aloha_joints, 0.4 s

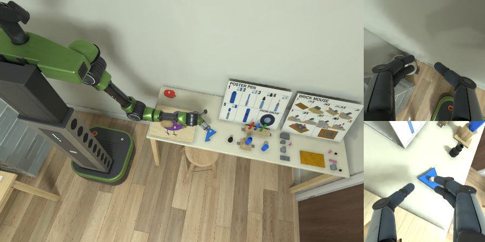R joints 89 23 79 37 -92 44, 173 -841 833, 13 -61 -79, -80 -54 28, 39, tips 0 -29 145, 12 27 147, -12 27 147. L joints 39 -18 131 35 -91 63, 408 409 871, 48 43 -77, 36 -89 -27, 39, tips 0 29 145, 12 -27 146, -12 -27 146. Torso joints 589. Base. Camera -540 -765 2176, 46 6 -88, 20 -98 4
[0.677, -0.315, 2.287, 0.602, -1.580, 1.092, 0.31, 0.000, 0.029, 0.145, 0.012, -0.027, 0.146, -0.012, -0.027, 0.146, 1.555, 0.393, 1.376, 0.652, -1.598, 0.768, 0.31, 0.000, -0.029, 0.145, 0.012, 0.027, 0.147, -0.012, 0.027, 0.147, 0.589, 0.000, 0.000, 0.000]

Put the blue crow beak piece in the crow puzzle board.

[0.678, -0.314, 2.286, 0.602, -1.580, 1.092, 0.31, 0.000, 0.029, 0.145, 0.012, -0.027, 0.146, -0.012, -0.027, 0.146, 1.604, 0.553, 1.073, 0.690, -1.568, 0.579, 0.31, 0.000, -0.029, 0.145, 0.012, 0.028, 0.147, -0.012, 0.028, 0.147, 0.589, 0.000, 0.000, 0.000]
